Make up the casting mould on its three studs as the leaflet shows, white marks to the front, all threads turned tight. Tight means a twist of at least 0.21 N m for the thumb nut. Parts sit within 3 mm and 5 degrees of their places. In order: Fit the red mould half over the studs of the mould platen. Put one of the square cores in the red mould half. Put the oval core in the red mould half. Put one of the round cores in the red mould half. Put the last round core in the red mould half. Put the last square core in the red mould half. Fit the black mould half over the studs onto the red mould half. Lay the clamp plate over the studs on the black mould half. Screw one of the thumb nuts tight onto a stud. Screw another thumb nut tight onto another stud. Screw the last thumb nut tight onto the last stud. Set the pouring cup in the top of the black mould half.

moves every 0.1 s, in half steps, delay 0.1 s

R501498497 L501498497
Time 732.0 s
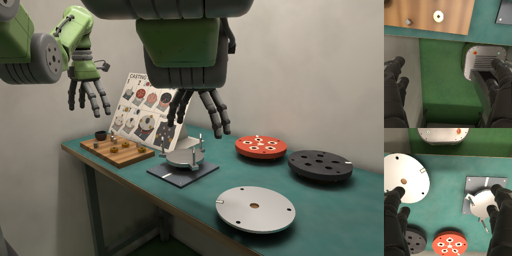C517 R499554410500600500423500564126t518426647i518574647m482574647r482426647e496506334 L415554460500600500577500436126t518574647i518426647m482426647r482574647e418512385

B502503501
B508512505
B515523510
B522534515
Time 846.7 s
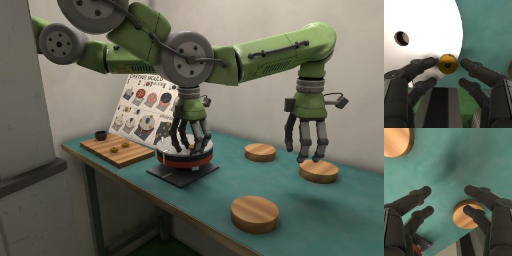C517 R564571406500600500503500400049t518467647i518533646m482533647r482468647e492512379 L494579434500600500574500432036t518526646i518474646m482474646r482526647e418505427

L496500499
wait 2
Lt500501500r500499500
L497498499500502500500t500495500i500506500m500506500r500494500
L496498501500510500500t500489500i500511500m500511500r500489500
L494500502500528500500t500494499i500509498m500510498r500490498
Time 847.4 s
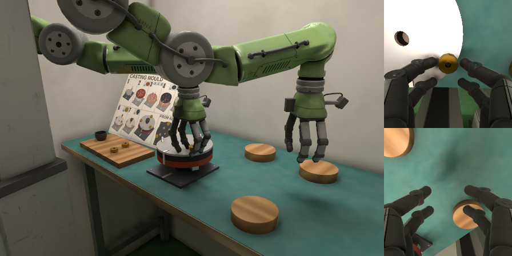C517 R564571406500600500503500400049t518467647i518533646m482533647r482468647e492512379 L494579434500600500572500431031t518523646i518477646m482476647r482523647e418505427

L493500504500548500500t500501500i500499500m500501500r500499500
L490500509500580500500i500499500m500503500r500498500
L492500513499606498500t500490497i500515495m500512496r500487496
L494498514499616498500t500478492i500531487m500527487r500472487e495520504
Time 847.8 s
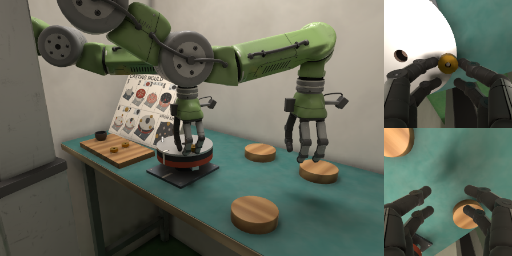C517 R564571406500600500503500400049t518467647i518533646m482533647r482468647e492512379 L493579435500600500534500406028t518522646i518478647m482483646r482517646e417506428

Re500504500 L497498516500618500500t500472486i500540477m500534479r500465478e499522504
L501498516500620500500t500474487i500539478m500525485r500475484
L505498515500622500500t500473487i500540478r500475485
L508498512500620500500
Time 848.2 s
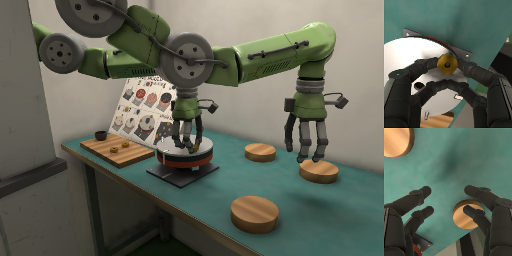C517 R564571406500600500503500400049t518467647i518533646m482533647r482468647e492513379 L493579439500600500448500415021t518518645i518480646m482495641r482504641e417511428

L511498509500620500500
L512498505499620498500
L513498502499620498500t500475488i500539479r500476485
L514498498500620500500
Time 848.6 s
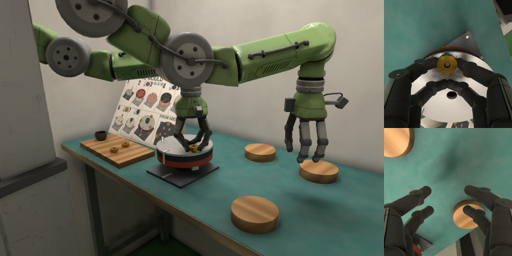C517 R564571406500600500503500400049t518467647i518533646m482533647r482468647e492513379 L496579441500600500401500487021t518517645i518480646m482494642r482504642e419513429

L515498493500622500500t500476489i500538480m500523487r500478486
L513498490500622500500
L508496487500620500500
L505498484500620500500t500476489i500536481m500522487r500479487
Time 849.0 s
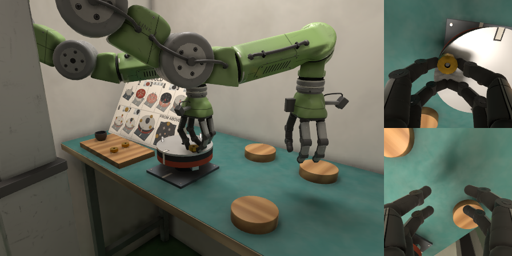C517 R564571406500600500503500400049t518467647i518533646m482533647r482468647e492513379 L500579440500600500428500570021t518518646i518480646m482494642r482504642e423515430

L503498482499620498500t500477489i500536482m500521488
L498498480500620500500t500478490i500535483m500520489r500480488
L494498481500620500500i500534483r500481489
L490498482500620500500
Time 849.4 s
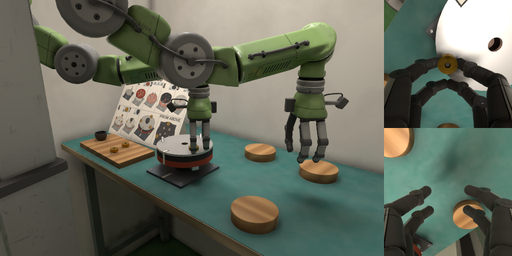C517 R564571406500600500503500400049t518467647i518533646m482533647r482468647e492513379 L501579437500600500510500600022t518518646i518481646m482494642r482504642e424517429

L486498483500620500500i500533484m500519489
L483498486500620500500t500478490m500518490r500482489
L482498489501620502500t500479490i500532484
L479498492501620502500i500532485r500483490
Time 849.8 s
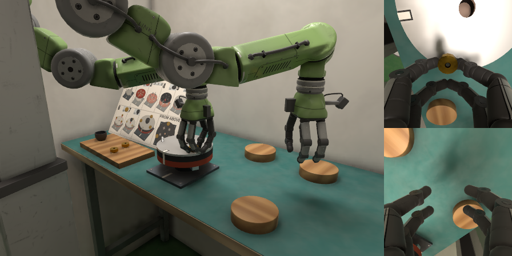C517 R564571406500600500503500400049t518467647i518533646m482533647r482468647e492513379 L500579433501600500584500555022t518518646i518481646m482494642r482504642e422520428

L478498496500620500500
L477498501500620500500
L480496504500612500500
L487498504500570500500
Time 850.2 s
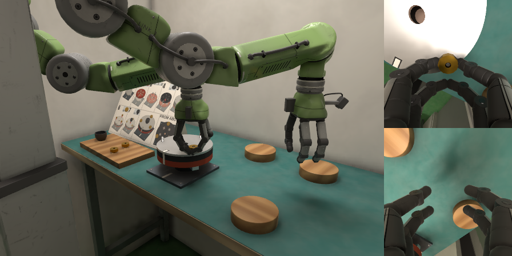C517 R564571406500600500503500400049t518467647i518533646m482533647r482468647e492513379 L496579433500600500595500469022t518519646i518481646m482494642r482505642e419523427

L494498502502524499500
L496498499502504499500
hold
Lt500483493i500525489m500514493r500486492e504506501
